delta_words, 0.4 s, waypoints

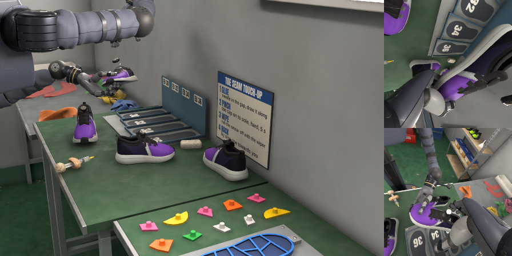R -251 259 1675, 19 95 -24, -91 26 33, 92, tips 15 -7 124, 21 100 126, 4 100 125, -13 100 122, -27 97 106. L -281 390 1591, 93 -35 -14, -33 -94 13, 22, tips 15 -27 124, 21 -66 124, 4 -62 125, -12 -57 120, -28 -62 109. Base. Camera 1504, 0 34 94, 100 0 0

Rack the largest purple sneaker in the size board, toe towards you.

R left 57 down 39 away 30 tipnear 5 ccw 13 close 1t500500500i500500500m500500500r500500500l499503498 L up 1 tipaway 0 close 15t496473490i499521492m500508496r499502499 B500500500
